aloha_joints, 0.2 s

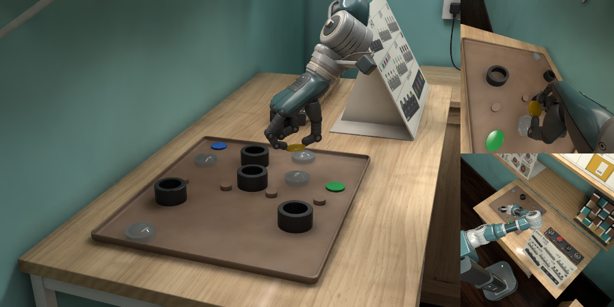R joints 53 111 -89 128 32 -42 84, 331 -464 82, 0 -1 -100, 85 -53 1, 17, tips 17 25 106, 17 70 107, 6 45 64, -10 43 57, -22 41 52. Torso joints 777. Base. Camera 1167 64 494, -71 -58 -39, -62 78 -3
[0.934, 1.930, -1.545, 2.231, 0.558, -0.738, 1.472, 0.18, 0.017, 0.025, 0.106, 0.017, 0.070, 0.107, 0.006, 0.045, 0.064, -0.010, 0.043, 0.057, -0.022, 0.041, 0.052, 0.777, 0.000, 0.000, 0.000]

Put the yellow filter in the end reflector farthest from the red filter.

[0.941, 2.050, -1.561, 2.263, 0.590, -0.761, 1.547, 0.02, 0.017, 0.031, 0.104, 0.018, 0.064, 0.105, 0.006, 0.044, 0.063, -0.011, 0.043, 0.056, -0.022, 0.042, 0.051, 0.777, 0.000, 0.000, 0.000]
